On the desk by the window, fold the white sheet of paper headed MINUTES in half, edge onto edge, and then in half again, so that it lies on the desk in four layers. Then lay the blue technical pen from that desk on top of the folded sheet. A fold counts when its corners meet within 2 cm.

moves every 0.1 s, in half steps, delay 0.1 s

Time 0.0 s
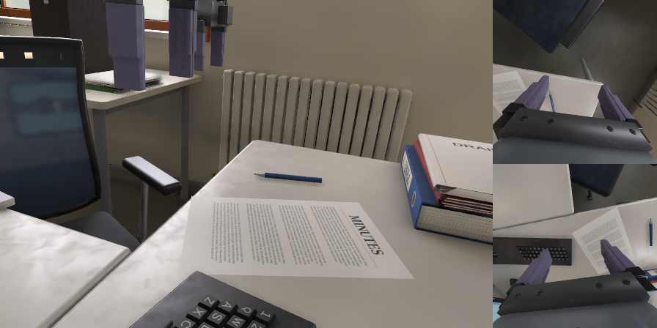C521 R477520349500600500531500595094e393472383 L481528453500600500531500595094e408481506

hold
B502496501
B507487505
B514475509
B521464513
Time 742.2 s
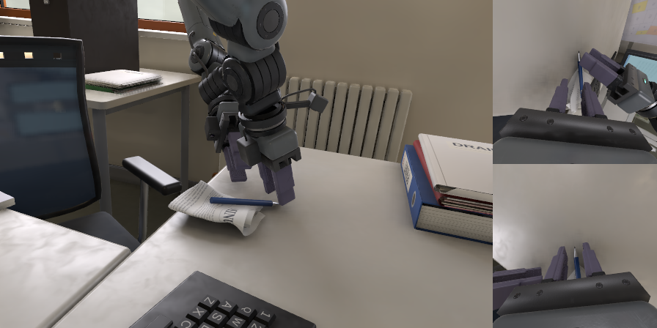C521 R519571390529593522548506412031e451466333 L502566399525553419516415450028e459478507

R500512500
R500508500498500499495
R502506501
R502504501498500499500
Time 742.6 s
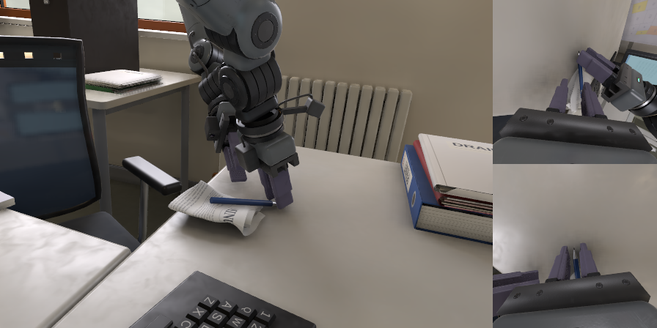C521 R519573390531593520547504412022e450467334 L502566399525553419516415450028e459478507

hold
hold
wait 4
R501498498
hold
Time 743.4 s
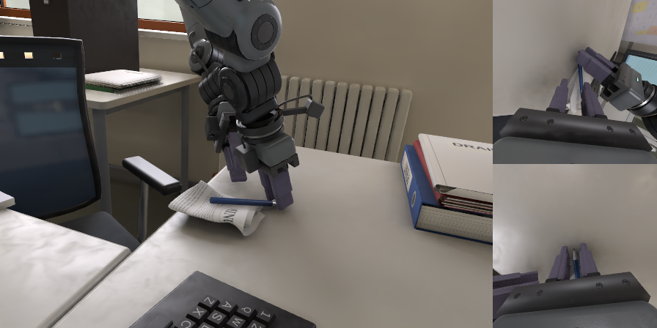C521 R519573390531593520547503412022e450467335 L502566399525553419516415450028e459478507

R500500500
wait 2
R502500501
R504502502500500500496
hold
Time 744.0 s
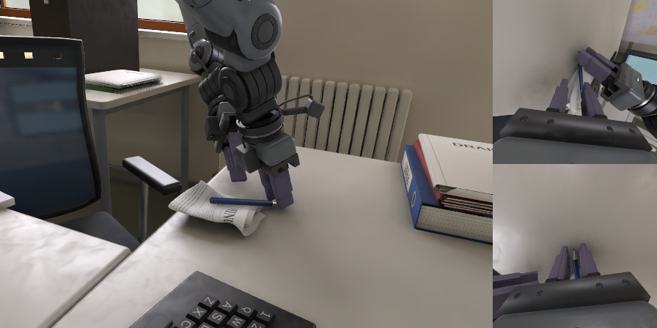C521 R519573390531593520547503412022e450467335 L502566399525553419516415450028e459478507

R499500502500500500496
hold
R501500498500500500496
R501500498
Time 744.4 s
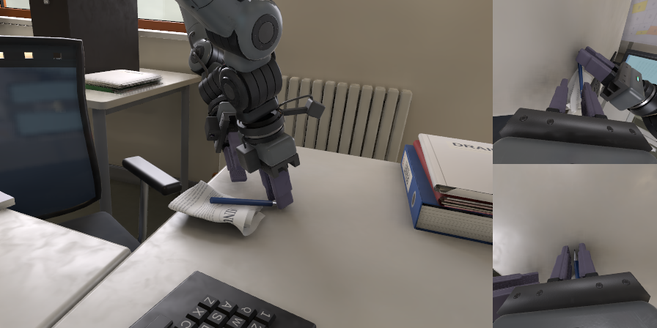C521 R519573390531593520547503412018e450467335 L502566399525553419516415450028e459478507

R500500500500500500496
R500500500500500500496
R500500500500500500496
hold
R500500500500500500496
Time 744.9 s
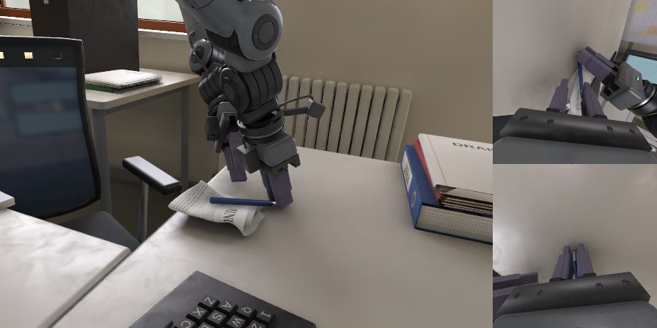C521 R519574390531593520547503412014e450467335 L502566399525553419516415450028e459478507

hold
R500500500500500500497
hold
hold
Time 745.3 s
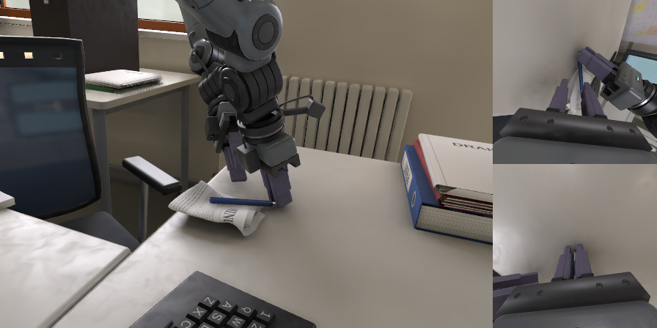C521 R519573390531593520547503412010e450467335 L502566399525553419516415450028e459478507

hold
hold
R500500500500500500497
hold
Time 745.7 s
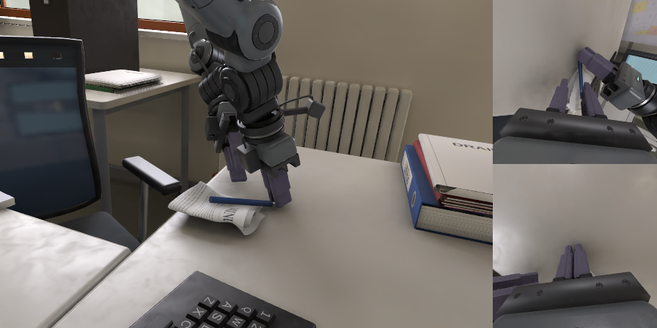C521 R519573390531593520547503412006e450467335 L502566399525553419516415450028e459478507

hold
L498500499
R500500500502500501500 L497502496
R500500500504500502500 L495502493
R501500498504500502500 L494502490498500499500
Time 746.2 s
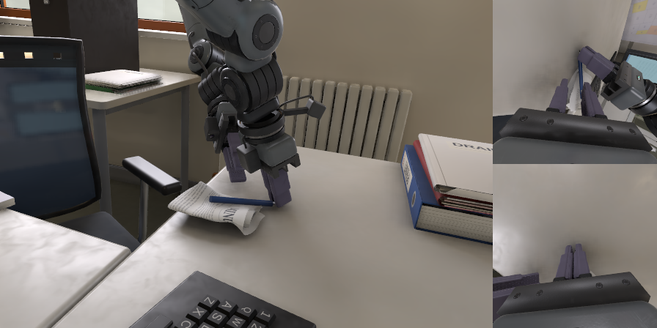C521 R519573390530593521547504412006e450467335 L501567399525553419516415450028e459479506

R500498500504500502500 L495504488
R500498500505500503500 L495506488
R500500500505500503500 L496504486
R500500500505500503500 L498502487498500499500
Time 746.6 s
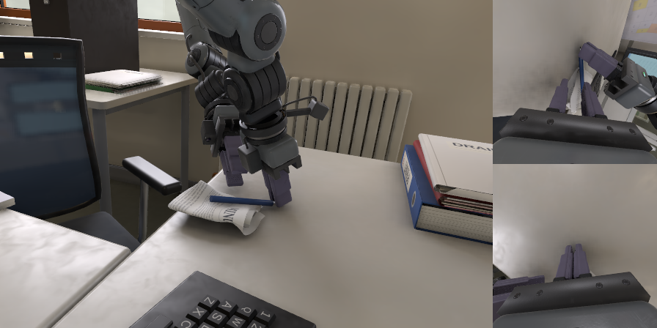C521 R519573390529593524547508412006e450467335 L500567396525552418516415450028e459480505

R500500500505500503500 L497502489
R500500500505500503500 L497504489498500499500
L496504486
R500498500504500502500 L496504486498500499500
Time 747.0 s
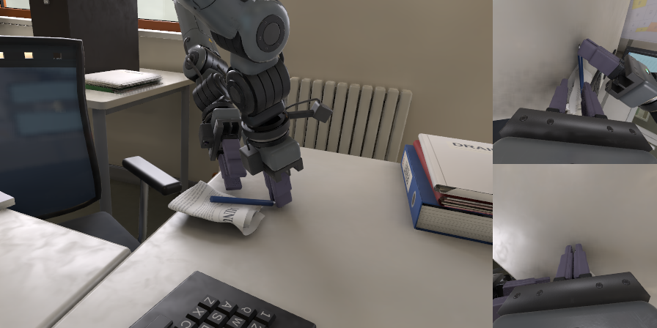C521 R519573390527592527547512413006e450468334 L499568393525551418515414451028e459482503

R500500500505500503500 L498504487
R500500500505500503500 L498504487
R499500502505500503500 L499504486
R500500500505500503500 L499504486
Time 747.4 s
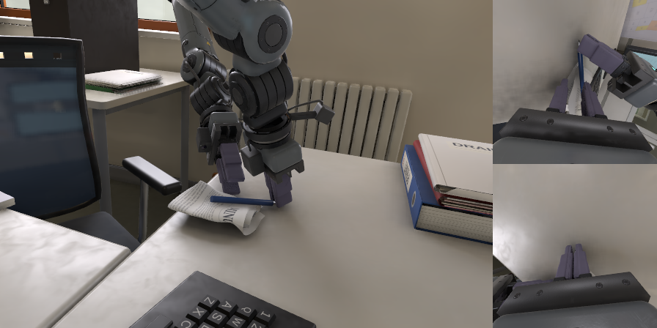C521 R519573390525592531547516413006e450468334 L499569390525550417515414452028e458483501

R499500497504500502500 L499502488
R500498500504500502500 L501504494
R499498502504500502500 L502506496
R500500500 L501506498
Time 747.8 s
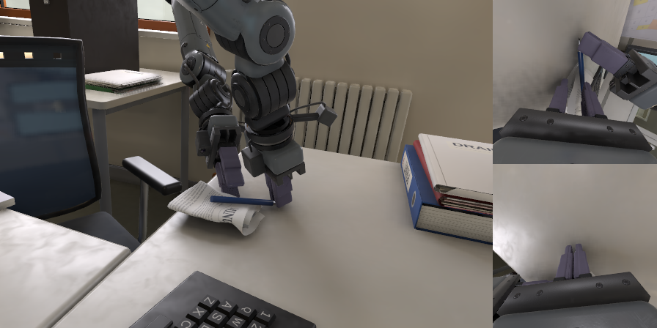C521 R519573390524591533546520414006e449468334 L499570388525550417515414452028e458484498

hold
L497504501500500500500
hold
hold
R500500500498500504500
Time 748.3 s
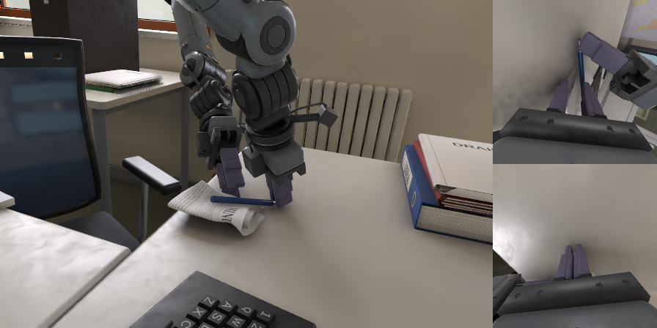C521 R519573390523591534546520414006e449468334 L499570388525550417515413452028e458485498

R498500499497500505500
R498498499497500505500
R497500496497500505500
R497500496498500504500
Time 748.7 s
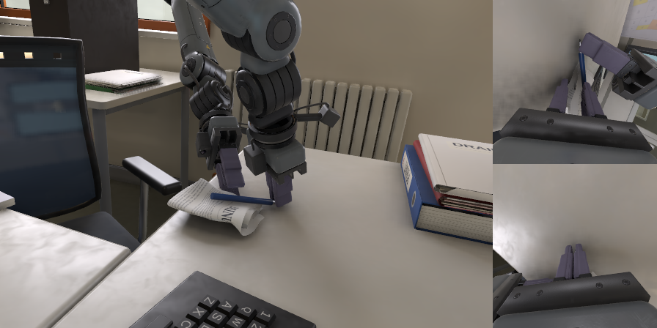C521 R519573390520593532546520413006e450468336 L499570388526550417515413452028e458485498

R495500497498500504500
R494500494499502502500
R496498495499502502500
R494500494499502502500
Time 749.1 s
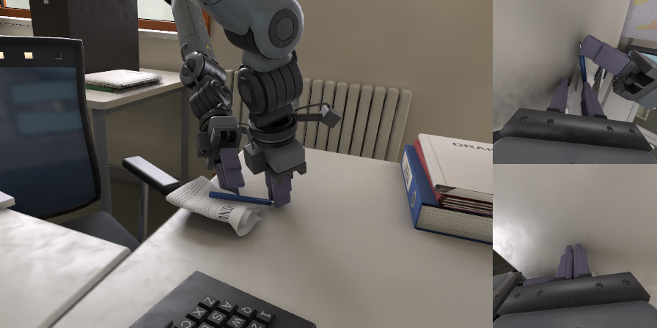C521 R518573389519593531545520413006e450467336 L499570388525550417515413452028e458485498

R496498495500504500500
R495500493
R494500494499502502500
R493500496501502503500
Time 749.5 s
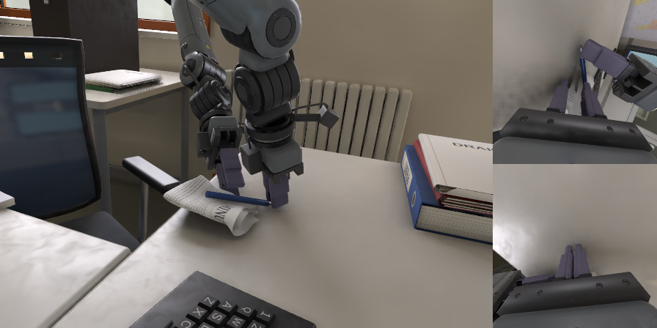C521 R517573388519593530543520412006e450467334 L499570388526550417515413452028e458485498

R496498495501504503500
R495500493
R494500494500502500500
R494500494500502500500
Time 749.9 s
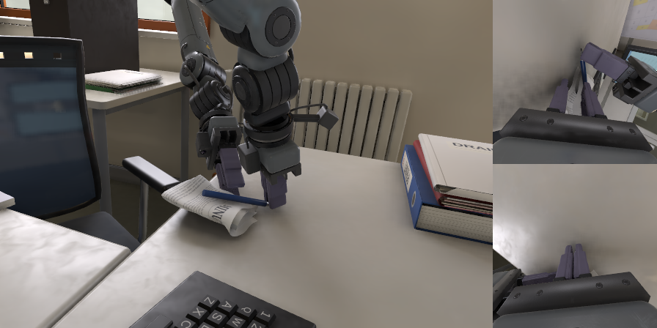C521 R516572387518594530541521411006e450467333 L499570388525550417515413452028e458485498

R494500494499504502500
hold
R496500498
hold
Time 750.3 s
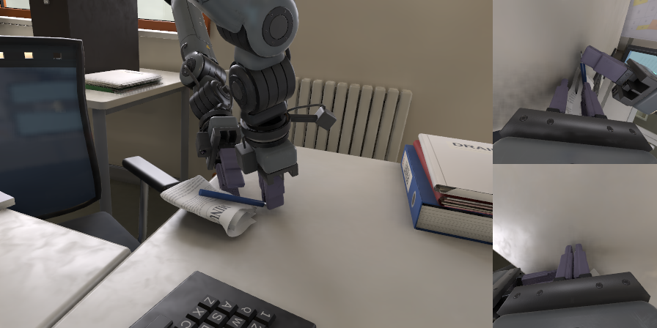C521 R515572386518594530539521410006e449467331 L499570388526550417515413452028e458485498

hold
hold
R500500500499502497500 L498502499
R500500500500502496500 L500500500
R498500499502500496500 L499498502500502500500
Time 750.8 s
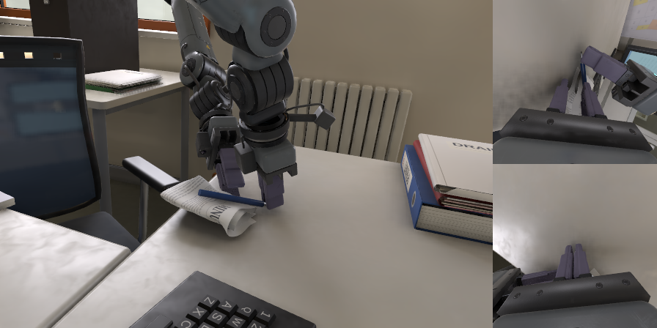C521 R515572386520594529538520410006e449467331 L499570388525550417515413452028e458485498

R500500500503500495500 L499494502
R502500501504502493500 L501492503500502500500
R500500500503502495500 L500494504500504500500
R501500498503502495500 L500496504500504500500
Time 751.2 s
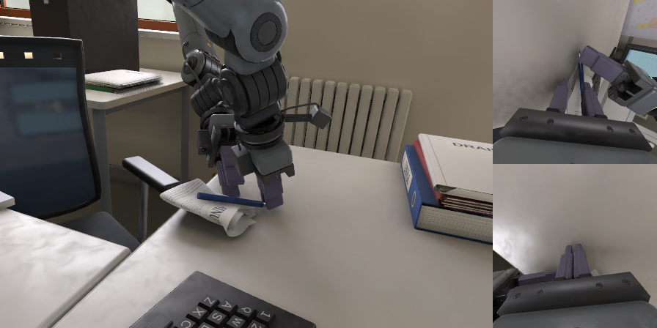C521 R515572386524592531538520410006e448468327 L499569389524550417514413452028e459484499

R502498501504502493500 L500496504500504500500
R502500501502502492500 L500498504500506500500
R502500501502500492500 L499498506500506500500
R502500501504500493500 L501498507500506500500
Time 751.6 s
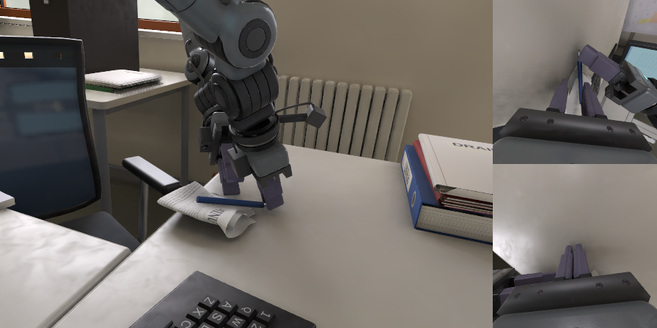C521 R516572386529590532538520410006e446469324 L499568390521550416512413452028e459483499

R502500501503502495500 L499498506500506500500
R500502500503502495500 L499498506500506500500
R502500501503502495500 L499498506499506502500
R500500500502500496500 L500500504500504500500
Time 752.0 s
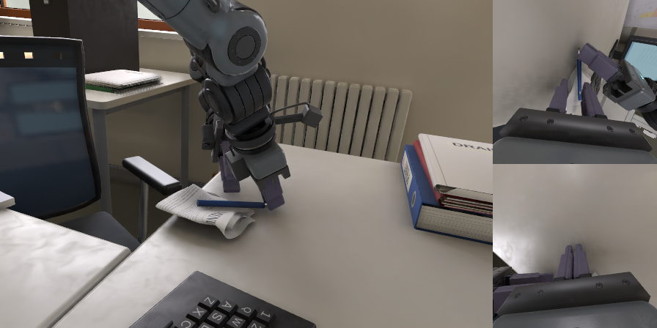C521 R516572386533588534538520410006e445470322 L499568391517550415510413451028e460481500

R502500501502500496500 L499500502500504500500
hold
hold
hold
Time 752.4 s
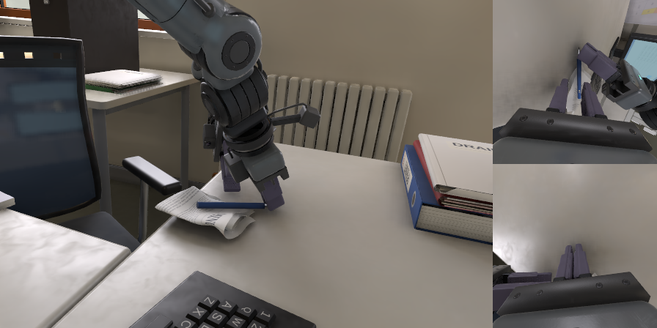C521 R516572386535587535539521410006e444471321 L498568392515550415509413451028e461481500

L499500502500500500496
L497500501500502500486
L497500501502502501500
L496500500503502499480
L496502500503504499500
L496502500502504501494
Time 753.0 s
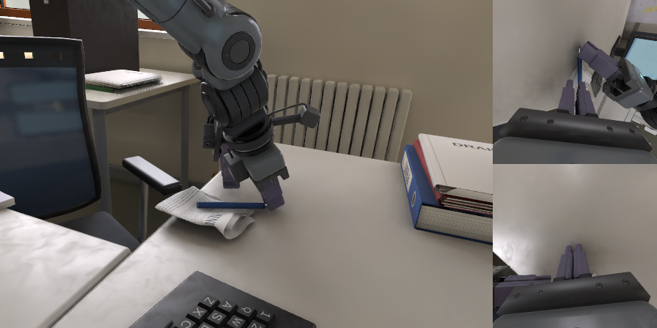C521 R516572386535587535539521410006e444470321 L498568392514551415508414450006e461480500

L495500497502504501500
L494498494503504499500
L493498492503504499500
L491500491504504502500
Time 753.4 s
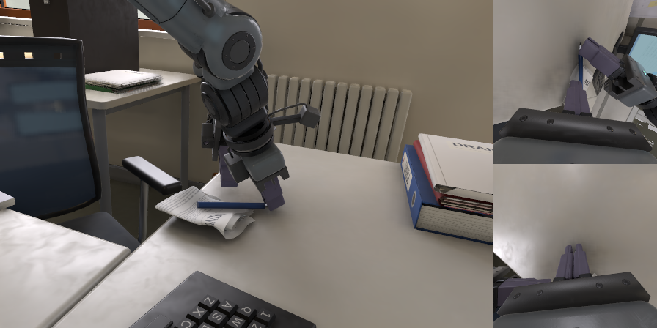C521 R516572386535587535539521410006e444470321 L497568391511552415507415448000e462479500

L492500489504504502500
L493498487503504499500
L493498487503504499500
L492498485502504501500
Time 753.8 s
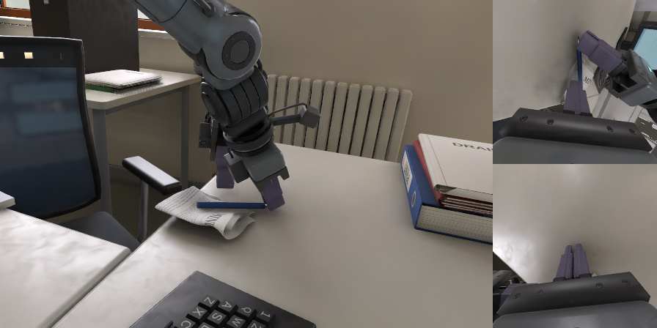C521 R516572386535587535539521410006e444470321 L495568389508554416505416446000e463479498

L492498485502502501500
L492500485502502501500
L491502486
L493504487e507498488
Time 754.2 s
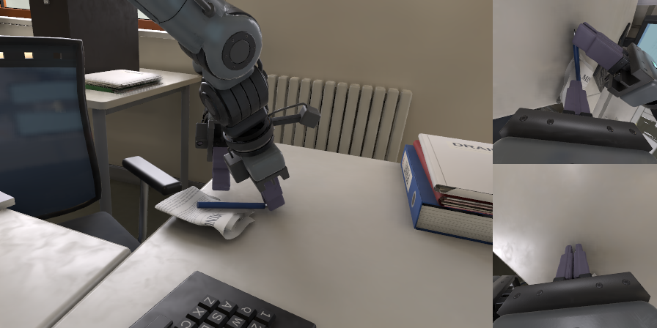C521 R516572386535587535539521410006e444470321 L493567386506555417505417445000e464479496

L493508487e505500487
L495510488e500506487
L497512494e497508489
L499514497e496510491
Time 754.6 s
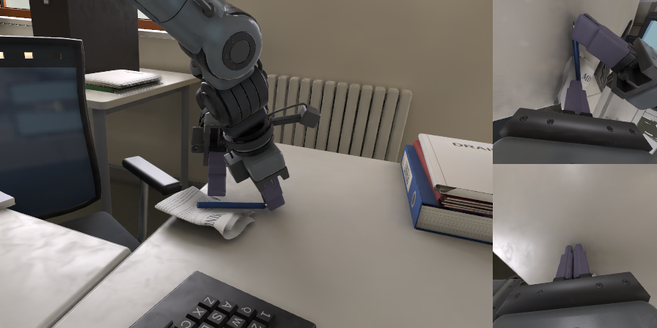C521 R516572386535587535539521410006e444471321 L492569383506555417505417445000e465479493

L500516500
L500514500
L500512500
L500510500
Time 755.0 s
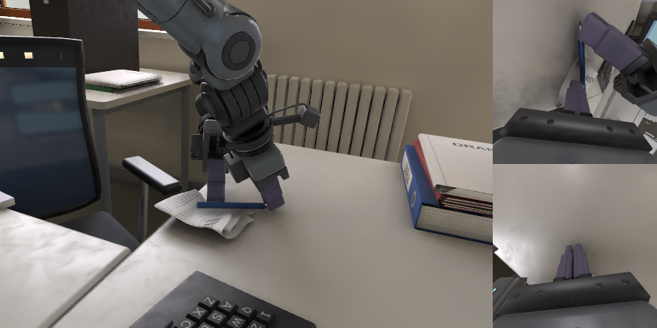C521 R516572386535587535539521410006e444471321 L492572382506555417505417445000e464481491

hold
hold
hold
R502494501
R504490502
